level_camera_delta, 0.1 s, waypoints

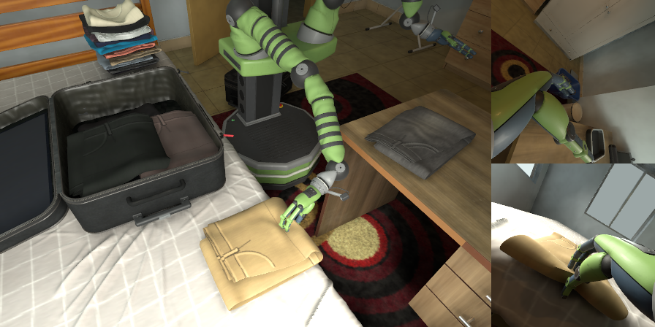R 156 930 620, -39 86 -34, -72 -51 -47, 42, tips 15 14 146, 23 71 144, 7 71 144. L 872 584 1216, 40 11 -91, -81 -43 -40, 118, tips 15 27 141, 23 -110 144, 6 -110 144. Camera 935, 0 71 71, 100 0 0

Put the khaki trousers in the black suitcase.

R495497497501500499494t499500500i500494500m500495500 L500500500500502500500
